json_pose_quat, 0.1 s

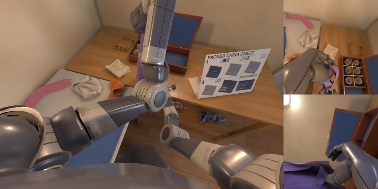R 661 -4 971, 49 72 49, 83 -56 0, 43, tips 15 18 124, 24 76 125, 6 76 125, -10 40 67, -21 39 59. L 627 82 1218, 70 -18 -69, 12 -92 37, 0, tips 16 -53 120, 26 -58 126, 4 -46 121, -10 -43 56, -22 -41 51. Base. Head 9 59. Camera 102 10 1477, 51 8 -86, 16 -99 0
{"right": {"position": [0.661, -0.004, 0.971], "rotation": [0.407, -0.446, -0.237, -0.761], "gripper": 0.043, "thumb": [0.015, 0.018, 0.124], "index": [0.024, 0.076, 0.125], "middle": [0.006, 0.076, 0.125], "ring": [-0.010, 0.040, 0.067], "little": [-0.021, 0.039, 0.059]}, "left": {"position": [0.627, 0.082, 1.218], "rotation": [0.152, 0.911, 0.127, 0.362], "gripper": 0.000, "thumb": [0.016, -0.053, 0.120], "index": [0.026, -0.058, 0.126], "middle": [0.004, -0.046, 0.121], "ring": [-0.010, -0.043, 0.056], "little": [-0.022, -0.041, 0.051]}, "base": [0.000, 0.000, 0.000], "head": [0.157, 1.024]}

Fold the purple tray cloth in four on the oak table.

{"right": {"position": [0.662, -0.008, 0.975], "rotation": [0.402, -0.456, -0.241, -0.756], "gripper": 0.044, "index": [0.024, 0.077, 0.125], "little": [-0.021, 0.039, 0.060]}, "left": {"position": [0.628, 0.082, 1.218], "thumb": [0.019, -0.069, 0.111], "index": [0.021, -0.041, 0.118], "middle": [0.005, -0.042, 0.118], "ring": [-0.011, -0.043, 0.056], "little": [-0.021, -0.041, 0.051]}}
